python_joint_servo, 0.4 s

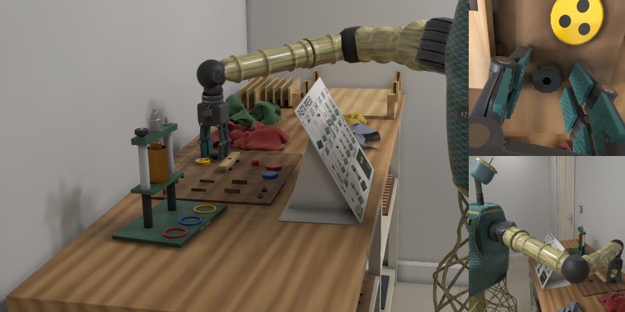R joints 111 104 63 104 -97 -85 -35, 470 -774 31, 0 0 -100, 60 -80 0, 45. Torso joints 677. Base. Camera 1359 1244 643, -41 -87 -27, -90 44 -4
arm.servo_j([1.934, 1.809, 1.108, 1.817, -1.698, -1.485, -0.611])
arm.gripper.move(0.045)
torso.move(0.677)
base.move(0.000, 0.000, 0.000)

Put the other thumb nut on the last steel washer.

arm.gripper.move(0.018)
